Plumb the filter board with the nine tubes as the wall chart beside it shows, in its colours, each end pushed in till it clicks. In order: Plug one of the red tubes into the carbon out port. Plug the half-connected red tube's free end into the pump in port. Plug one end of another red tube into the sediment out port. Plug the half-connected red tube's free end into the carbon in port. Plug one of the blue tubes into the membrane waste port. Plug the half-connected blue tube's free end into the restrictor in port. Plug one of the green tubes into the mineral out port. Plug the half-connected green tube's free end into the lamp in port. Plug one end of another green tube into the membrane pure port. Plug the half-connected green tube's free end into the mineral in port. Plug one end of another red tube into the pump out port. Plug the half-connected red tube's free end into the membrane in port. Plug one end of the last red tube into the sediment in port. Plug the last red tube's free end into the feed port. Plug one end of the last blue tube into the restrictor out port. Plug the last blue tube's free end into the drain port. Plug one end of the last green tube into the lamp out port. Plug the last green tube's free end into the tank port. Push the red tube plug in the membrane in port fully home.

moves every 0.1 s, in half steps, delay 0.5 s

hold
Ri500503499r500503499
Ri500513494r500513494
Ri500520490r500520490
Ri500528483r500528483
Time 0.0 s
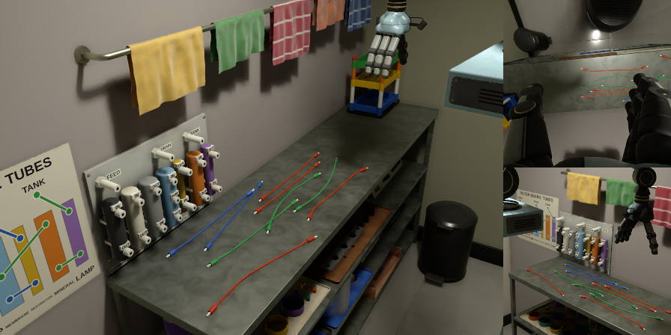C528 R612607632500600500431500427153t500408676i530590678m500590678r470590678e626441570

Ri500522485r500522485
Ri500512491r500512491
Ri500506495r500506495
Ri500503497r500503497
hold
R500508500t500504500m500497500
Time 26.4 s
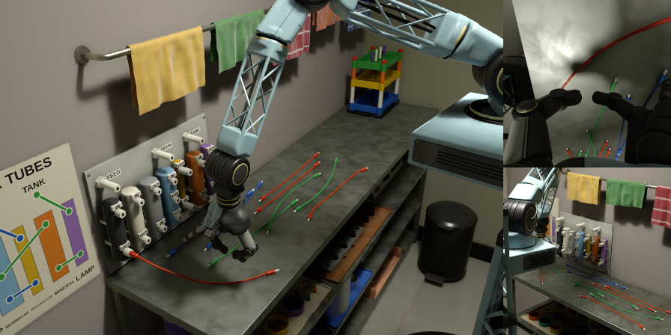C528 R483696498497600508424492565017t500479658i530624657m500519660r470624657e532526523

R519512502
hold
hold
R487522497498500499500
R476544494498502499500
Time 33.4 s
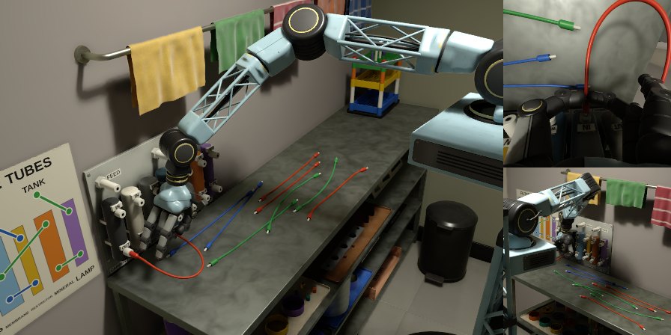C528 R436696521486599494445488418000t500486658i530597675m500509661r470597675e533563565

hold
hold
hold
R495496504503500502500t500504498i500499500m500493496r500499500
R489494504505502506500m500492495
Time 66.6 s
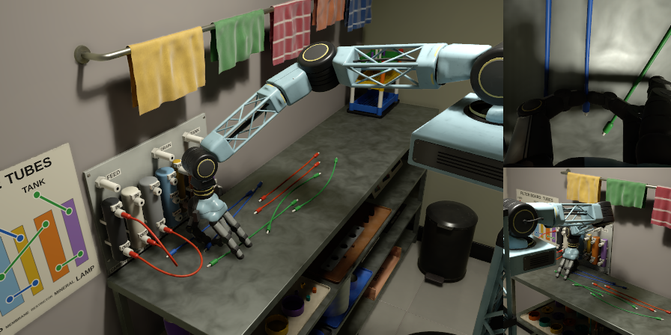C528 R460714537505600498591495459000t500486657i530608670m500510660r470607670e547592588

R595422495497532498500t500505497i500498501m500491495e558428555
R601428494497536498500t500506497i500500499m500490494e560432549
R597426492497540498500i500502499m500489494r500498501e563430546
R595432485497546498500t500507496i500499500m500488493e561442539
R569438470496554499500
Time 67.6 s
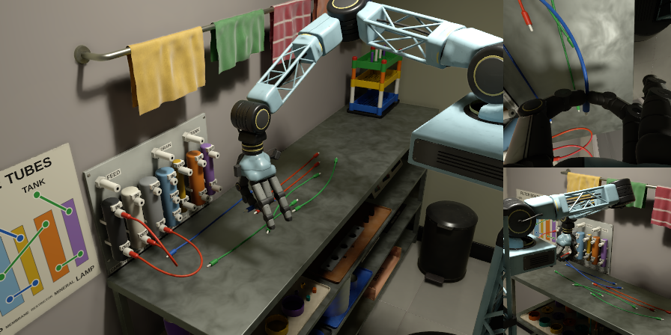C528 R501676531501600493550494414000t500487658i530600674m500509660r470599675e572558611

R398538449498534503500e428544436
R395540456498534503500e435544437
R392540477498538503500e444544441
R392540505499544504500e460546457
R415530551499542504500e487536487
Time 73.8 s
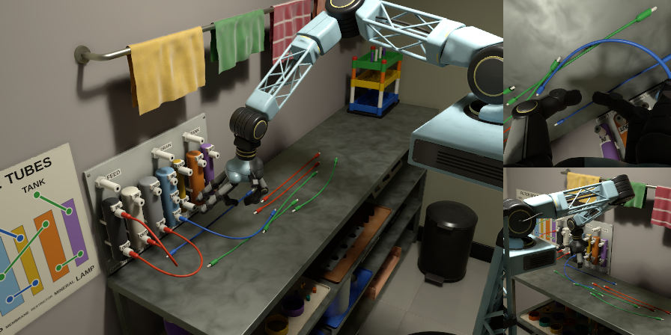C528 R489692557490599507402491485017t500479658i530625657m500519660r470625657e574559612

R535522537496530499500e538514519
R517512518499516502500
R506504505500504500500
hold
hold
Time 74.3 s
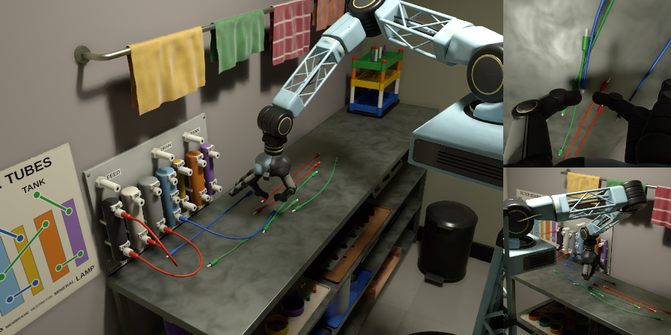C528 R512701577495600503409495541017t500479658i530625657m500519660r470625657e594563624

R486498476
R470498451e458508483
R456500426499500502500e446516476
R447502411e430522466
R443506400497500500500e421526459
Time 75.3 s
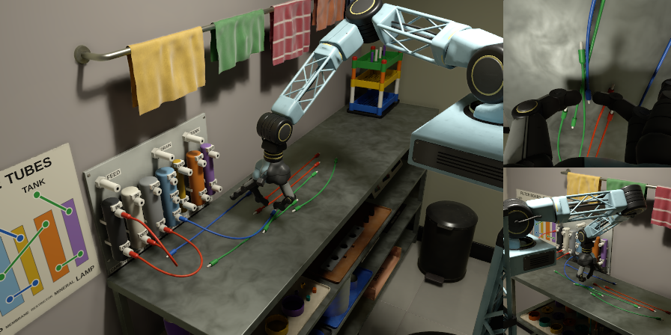C528 R504703563495600501413495548017t500479658i530625657m500519660r470625657e581568618

R490524503500498500500
R492510517500496500500
R498502529502494501500e511502511
R505500539502492501500e519498515
R516498551501490498500e527494524
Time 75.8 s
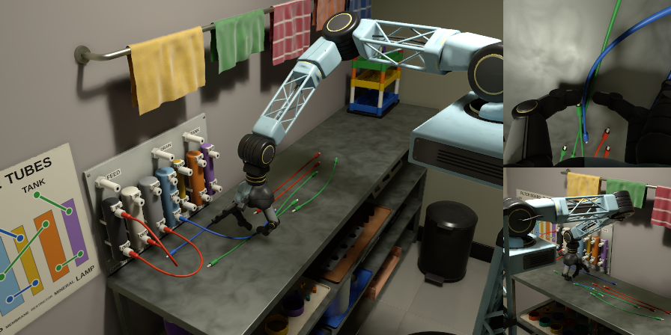C528 R493712543494600500413495549017t500479658i530625657m500519660r470625657e566579608

R523498561501490498500e538490529
R532502570503488500500
R536502571503488500500e545484530
R534504564503492500500e542490527
R530506556501496498500t500501500e534494521
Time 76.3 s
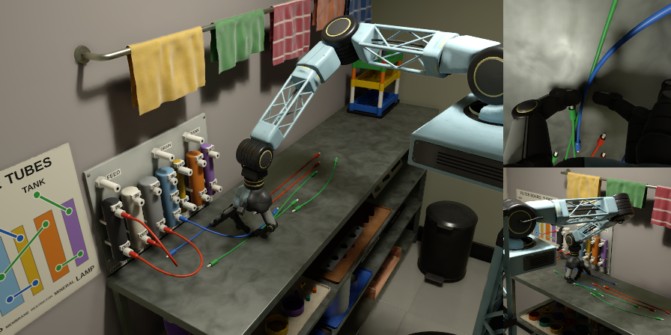C528 R493714551495600500410495543017t500479658i530625657m500519660r470625657e570579611

R521506542501498498500e525496514
R513508523
R505506509t500499501
Rt500498502
R502504501t500497502
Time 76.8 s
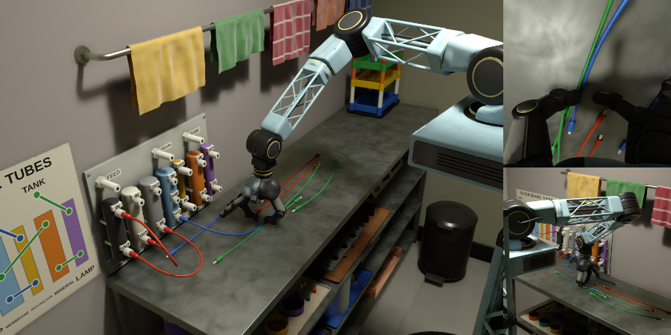C528 R501715569495600502407495535016t500479657i530625657m500519660r470625657e581575618

Rt500497503
Rt500496503
Rt500496504
Rt500495504
hold
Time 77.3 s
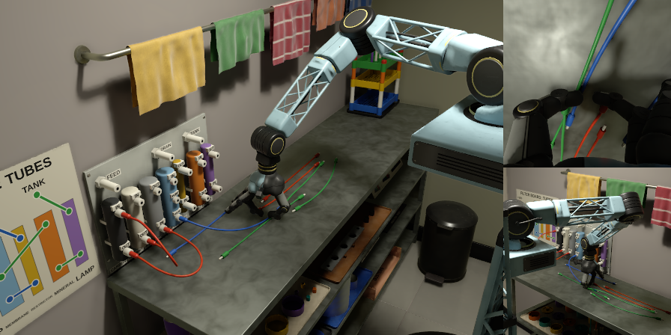C528 R503715572496600502406496535014t500481656i530625657m500519660r470625657e583575619

Rt500495504
Rt500494504
hold
Rt500494505
Rt500494505
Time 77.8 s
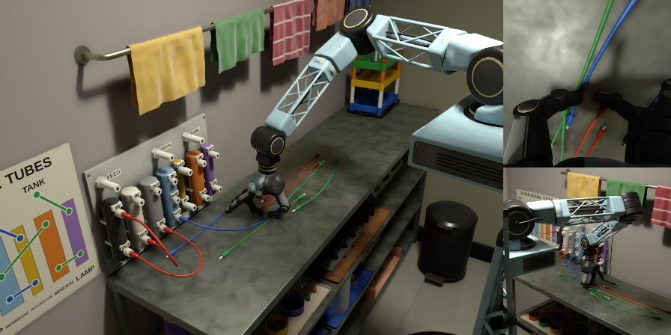C528 R503715572496600502406496535015t500481656i530625657m500519660r470625657e583575620

Rt500493505
hold
Rt500493505
hold
hold
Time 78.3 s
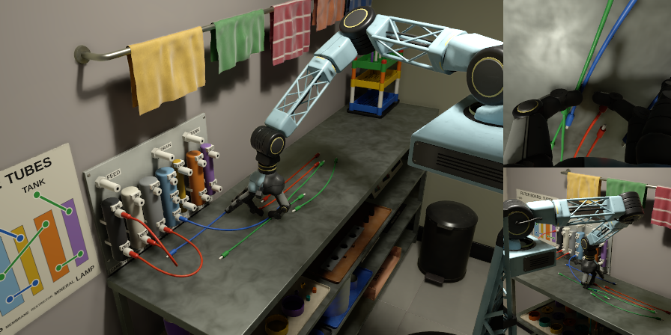C528 R503715572496600502406496535015t500480657i530625657m500519660r470625657e583575620

Rt500493505
hold
Rt500492505
R508494503500502503500
R519472512500508503500
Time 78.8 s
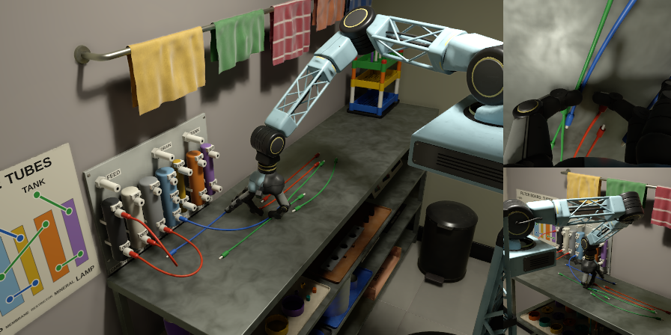C528 R503715572496600502406496535016t500480657i530625657m500519660r470625657e583575620

R534458521500516503500
R548456530499522502500t500502499e553464523
R542468527500518500500t500505496e550472521
Rt500506496
R503498502
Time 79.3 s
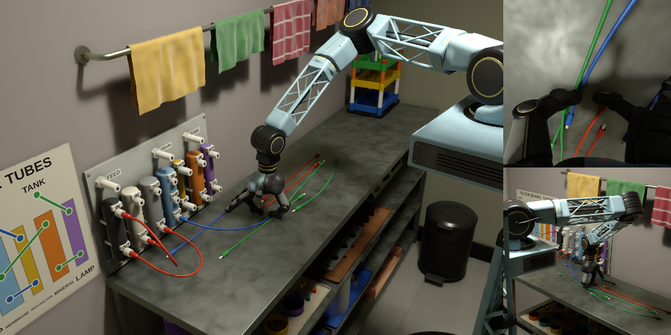C528 R504714573495600502407495536020t500476660i530625657m500519660r470625657e585572621

hold
hold
R484514472498506499500
R464528445498510499500e446534478
R463534443500510500500e449538478
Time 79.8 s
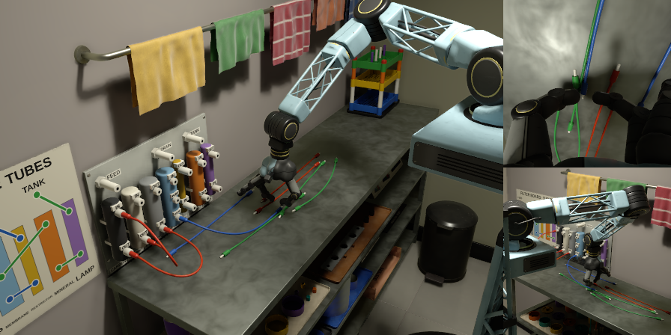C528 R512706578495600503412494548018t500478658i530625657m500519660r470625657e594566624

R472530461500508500500e459532481
R486526476500506500500e473528486
R491520488500506500500
R504514501
R512502517
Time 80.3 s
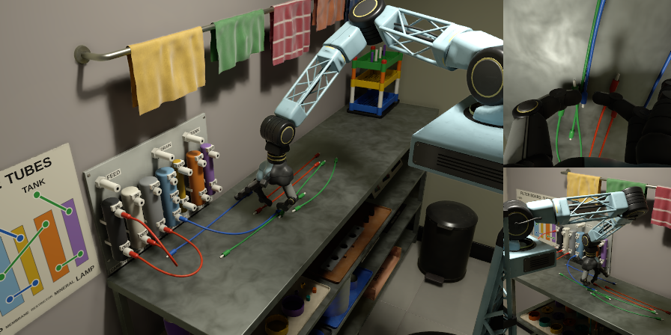C528 R507711570496600503415495553017t500479658i530625657m500519660r470625657e586571621

R522498530
R526498538e534492519
R524500534e535496517
R521502529e527498514
R512506514
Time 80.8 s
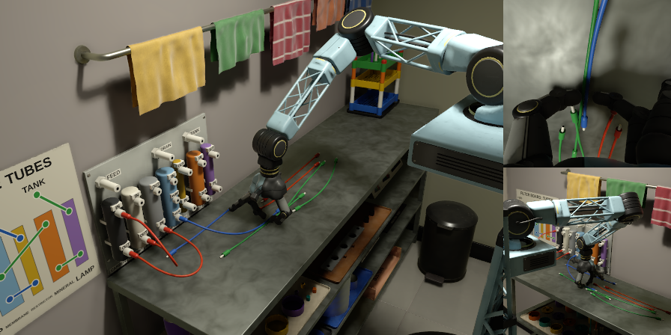C528 R506715568496600503417495556017t500479658i530625657m500519660r470625657e583575620

R501506506m500499500
Rt500504500m500495500
R500502500
Rt500504500m500495500
Rt500504500m500495500
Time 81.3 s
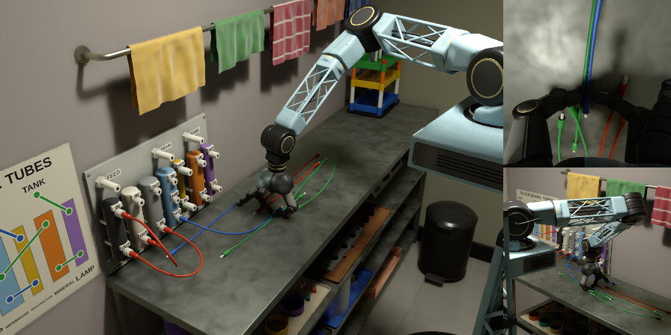C528 R511715576496600503417495556017t500479658i530625657m500519660r470625657e590574623

Rm500495500
Rt500504500m500495500
Rt500501500m500500499
Rt500502499i500498501m500496498r500499501
Rt500505497i500495505m500492495r500493506
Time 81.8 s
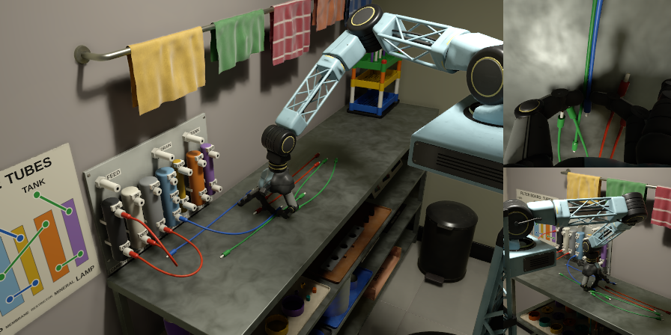C528 R512716576496600503417495556009t500483658i530625657m500514660r470625657e590575623

Rt500507496i500493506m500487494
Rt500507496i500492506m500488494r500492506
Ri500492506r500492506
Rt500507496i500492506r500492506
Ri500492505r500492505
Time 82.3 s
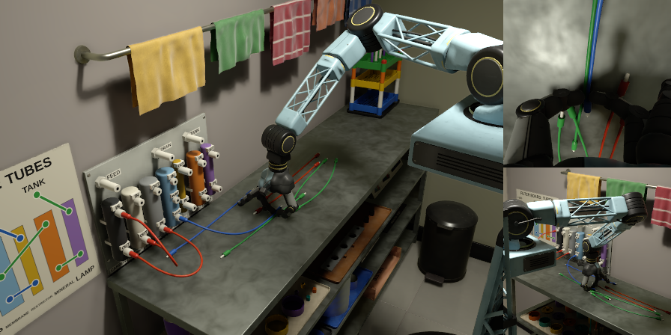C528 R512716576496600503417495556005t500484658i530623658m500512660r470623658e590574623

Ri500492505r500492505
Ri500492505r500492505
Ri500492505r500492505
R501500498i500492505m500490495r500492505
R503494500i500492505r500492505
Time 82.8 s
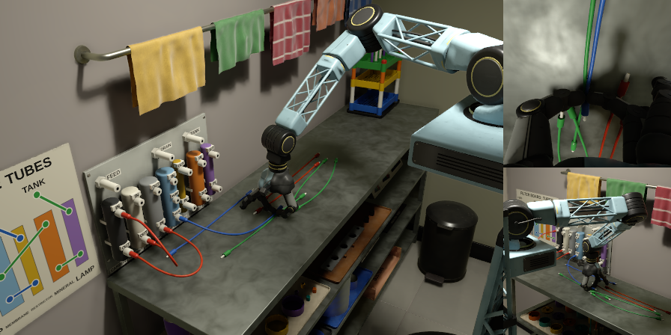C528 R511716576496600503417495556001t500485657i530611667m500509658r470611667e590575623

R503488500i500492504r500492505
R501480498t500507496r500494503
R501474498
R500482500i500496502
Rr500498501
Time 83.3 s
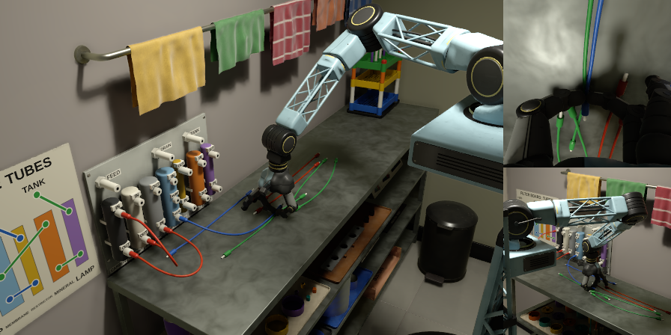C528 R511715576495600503417494556000t500485658i530605671m500508658r470605671e590574623

Rr500497501
hold
R498496499500498500500
R491482493500492500500e498494499
R478466486502484501500e492482494
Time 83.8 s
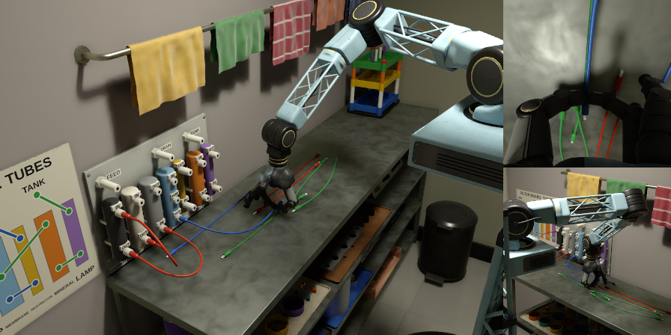C528 R512711576496600503417495556000t500485657i530597676m500508658r470598675e591570623

R461452475502470501500e477470484
R446446466503456500500e464466477
R432444460504444501500e452474470
R427450451503436502500e450484469
R425452447502434504500e452486468
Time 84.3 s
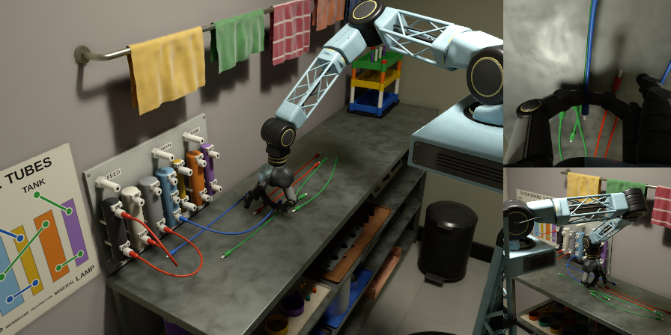C528 R510708575496600502415495552000t500485658i530595677m500508658r470595676e590568623

R427456444502432504500e455488467
R429464442502432504500e455498467
R427476444502432504500e453512469
R423490446501434506500e452524468
R423504453501434506500e450538466
